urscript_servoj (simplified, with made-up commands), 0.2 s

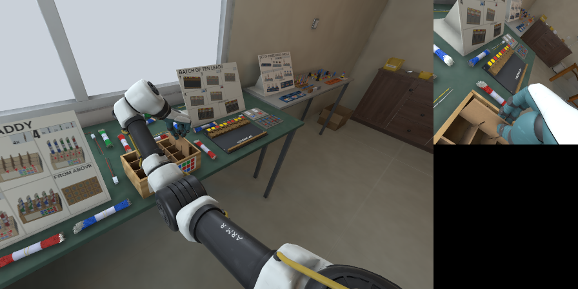R joints 68 1 54 -41 -107 70, 642 -346 919, -2 -4 -100, 7 -100 4, 0, tips 15 40 124, 24 53 125, 7 52 126, -10 41 58, -21 39 54. Torso joints 231. Base. Head -40 32. Camera 132 -61 1339, 57 -55 -61, -64 -76 9
servoj([1.1945, 0.0093, 0.9449, -0.7181, -1.8658, 1.2173])
rq_move(255)
set_thumb([0.015, 0.040, 0.124])
set_index([0.024, 0.053, 0.125])
set_middle([0.007, 0.052, 0.126])
set_ring([-0.010, 0.041, 0.058])
set_little([-0.021, 0.039, 0.054])
set_torso([0.231])
set_base([0.000, 0.000, 0.0000])
set_head([-0.7002, 0.5513])

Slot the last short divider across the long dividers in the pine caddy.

servoj([1.1509, 0.0087, 0.9413, -0.7095, -1.8302, 1.2502])
set_thumb([0.019, 0.070, 0.108])
set_index([0.020, 0.039, 0.118])
set_middle([0.005, 0.036, 0.116])
set_little([-0.020, 0.038, 0.055])
set_base([0.000, 0.000, -0.0006])
set_head([-0.6982, 0.5512])
